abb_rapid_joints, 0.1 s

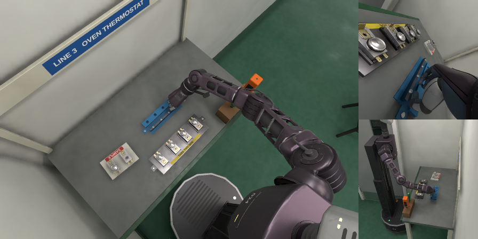R joints 35 33 -38 53 87 -63 -101, 525 -226 856, 22 -2 -97, 6 100 0, 10, tips 15 24 91, 15 56 92, 5 37 62, -8 34 56, -18 33 50. Torso joints 816. Base. Camera 301 105 1824, 16 -28 -95, -76 -65 6
MoveAbsJ [35.4,33.2,-37.6,52.6,86.9,-62.7,-101.5], vmax, fine, tool0;
g_MoveTo 9.6;
Set_thumb [14.8,23.9,90.5];
Set_index [14.6,55.6,91.7];
Set_middle [5.1,36.6,62.5];
Set_ring [-8.3,33.6,55.7];
Set_little [-18.0,33.1,50.1];
Set_torso [816.4];
Set_base [0.0,0.0,0.0];

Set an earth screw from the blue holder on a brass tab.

MoveAbsJ [35.4,33.0,-37.6,52.1,87.0,-62.7,-101.9], vmax, fine, tool0;
g_MoveTo 9.7;
Set_thumb [14.8,23.8,90.5];
Set_index [14.5,55.0,90.9];
Set_middle [5.8,36.7,62.2];
Set_ring [-9.1,33.7,55.4];
Set_little [-17.7,33.2,50.1];
Set_base [-0.2,0.0,0.0];
